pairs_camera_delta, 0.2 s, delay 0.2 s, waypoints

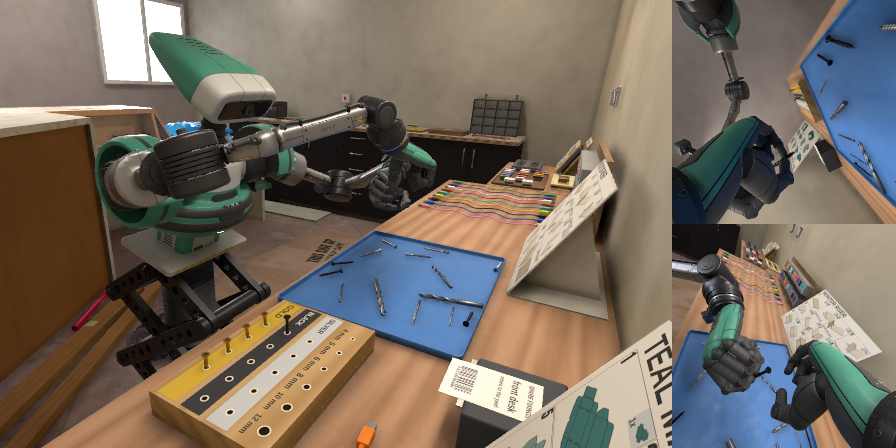R 155 -63 890, 1 88 48, 86 -25 44, 12, tips 17 27 106, 17 66 108, 7 44 74, -10 40 66, -21 39 60. L 145 -35 933, 40 55 -73, 90 -11 42, 0, tips 18 -38 107, 19 -54 108, 7 -44 68, -10 -41 60, -22 -40 55. Base. Camera 426, 4 -95 -32

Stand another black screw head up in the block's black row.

R: position x=+0 y=+5 z=+17 rotation rx=-0.1 ry=+0.2 rz=-0.1 grip=+1 thumb thumb_x=+0 thumb_y=+0 thumb_z=+0 index index_x=+0 index_y=+0 index_z=+0 middle middle_x=+0 middle_y=+0 middle_z=-1 ring ring_x=+0 ring_y=-1 ring_z=+0 little little_x=+1 little_y=+0 little_z=-1 | L: position x=+1 y=+1 z=+0 rotation rx=+0.4 ry=-0.1 rz=+0.2 grip=+1 thumb thumb_x=+0 thumb_y=-2 thumb_z=+0 index index_x=+1 index_y=+3 index_z=-2 middle middle_x=+0 middle_y=+0 middle_z=+0 ring ring_x=+0 ring_y=+0 ring_z=+0 little little_x=+0 little_y=+0 little_z=+0 | base forward=+0 left=-1 turn_left=+0.0
